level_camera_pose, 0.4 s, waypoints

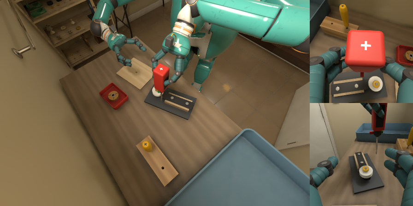R -117 451 469, 77 18 -61, -62 0 -78, 79, tips 0 -49 145, 12 47 147, -12 48 147. L -2 401 301, -41 71 -57, -81 0 58, 36, tips 0 30 145, 12 -22 146, -12 -22 147. Base. Camera 675, -6 89 45, 100 7 0
R471613367577518439438500422079t500500500i500500500m500500500 L500600325459571443419500558036t500500500i500500500m500500500 B500500500

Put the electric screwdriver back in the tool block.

R463610377577518439438500422079t500501501 L506600301455571446424500565021t500473490i500519493m500519493
